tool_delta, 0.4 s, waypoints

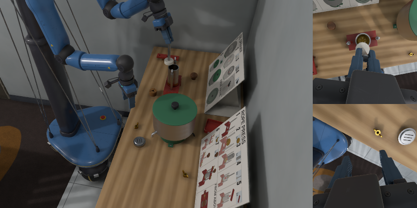R -133 929 943, 0 100 0, 50 0 -87, 58. L 62 743 1180, 33 92 -20, -51 0 -86, 13. Base. Camera 1083, 0 71 70, 100 0 0

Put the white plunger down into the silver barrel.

R500500500 L519499525500500500487 B500500500
